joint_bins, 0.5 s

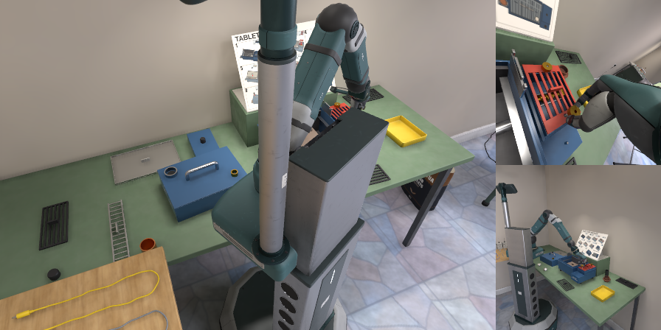R joints 84 35 109 0 0, 134 -574 179, 0 0 -100, 10 -100 0, 10, tips 16 29 124, 15 62 126, 7 45 63. Torso joints 650. Base. Camera -328 499 960, 52 -51 -69, -72 -69 -3

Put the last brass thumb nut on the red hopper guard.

127 132 128 123 122 0 128 128 128 128 128 128 128 128 128 128 128 128 128
